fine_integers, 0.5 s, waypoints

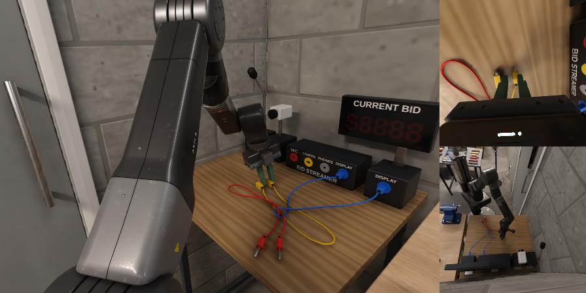R 672 -122 26, 14 -20 -97, 56 -79 24, 20. Base. Camera -74 -157 420, 91 23 -35, 23 -97 -5
67152,-12193,2606,27712,8826,1056,1990,0,0,0

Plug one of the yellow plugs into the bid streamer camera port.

67651,-13012,1700,27658,8801,1143,1979,15,-8,-1
